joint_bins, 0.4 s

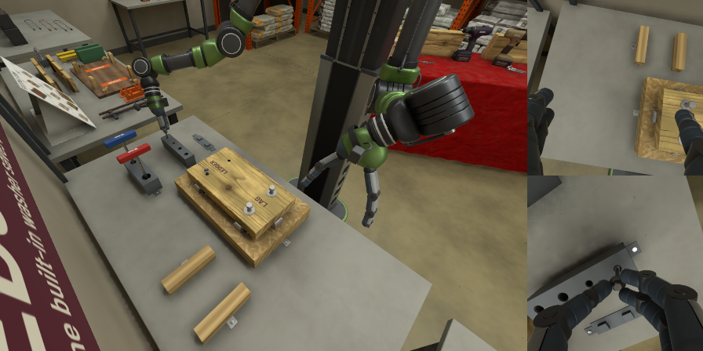R joints 36 24 56 39 -91 75, 531 -463 911, -1 0 -100, -40 -91 0, 7, tips 0 -12 146, 12 14 147, -12 11 147. L joints 28 1 121 50 -107 79, 509 327 1133, 47 4 -88, 9 -100 0, 126, tips 0 75 145, 12 -73 147, -12 -74 147. Torso joints 813. Base. Camera 834 429 1525, -49 -47 -73, -71 71 2

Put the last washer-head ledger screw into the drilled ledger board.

128 128 128 128 128 128 0 128 133 126 128 127 127 128 127 127 128 128 128 128 128 128 255 128 128 128 128 128 128 128 128 128 128 128 128 128
